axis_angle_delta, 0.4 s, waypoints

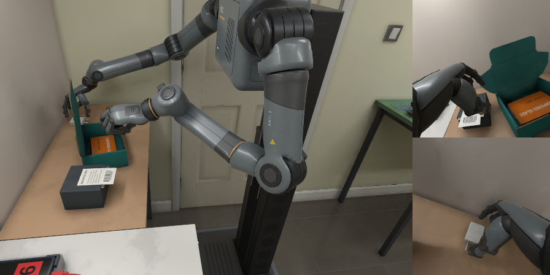R 674 -375 45, 1 26 -96, 99 -17 -4, 48, tips 17 3 124, 28 90 125, 6 44 75, -13 40 66. L 458 25 192, 42 -31 -85, -90 -22 -37, 26, tips 17 -17 123, 26 -75 125, 6 -44 75, -13 -40 67. Base. Camera 328 766 626, -18 -83 -53, -98 17 6

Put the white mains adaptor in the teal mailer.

right position: 0.2 0.0 -2.6; rotation: -0.93 -0.25 -0.28 0.1; thumb: 0.0 0.0 0.0; index: 0.0 0.0 0.0; middle: 0.0 0.0 0.0; ring: 0.0 0.0 0.0
left position: 0.0 0.0 0.0; gripper: 2.6; thumb: 0.0 0.0 0.0; index: 0.1 0.0 0.0; middle: 0.0 0.1 0.0; ring: 0.0 0.0 -0.1
base: 0.0 0.0 0.0
